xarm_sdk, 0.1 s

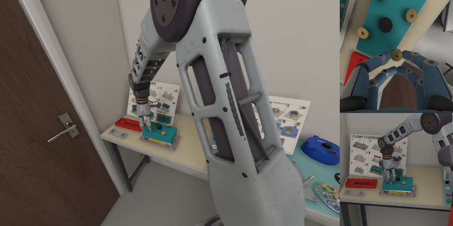R 812 131 134, 0 -1 -100, -99 14 0, 19, tips 18 -17 147, 18 18 147, -18 7 143, -18 -5 142. Base. Head -18 33. Camera 297 162 541, 80 -26 -54, -31 -95 0
arm.set_servo_cartesian([812.2, 131.0, 134.1, -180.0, -0.5, -97.8])
arm.set_gripper_position(128)
arm.move_thumb(18.3, -16.6, 146.7)
arm.move_index(18.4, 18.5, 146.6)
arm.move_middle(-18.4, 6.8, 142.7)
arm.move_ring(-18.4, -4.7, 142.4)
base.move(0.0, 0.0, 0.0)
head.move(-18.3, 32.9)

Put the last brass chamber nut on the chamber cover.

arm.set_servo_cartesian([820.3, 142.6, 126.0, -179.9, 0.0, -92.2])
arm.set_gripper_position(26)
arm.move_thumb(18.3, -2.0, 140.7)
arm.move_index(18.4, -3.0, 137.6)
arm.move_middle(-18.4, -1.8, 138.7)
arm.move_ring(-18.4, 3.4, 138.3)
base.move(0.1, 0.0, 0.0)
head.move(-18.1, 32.9)
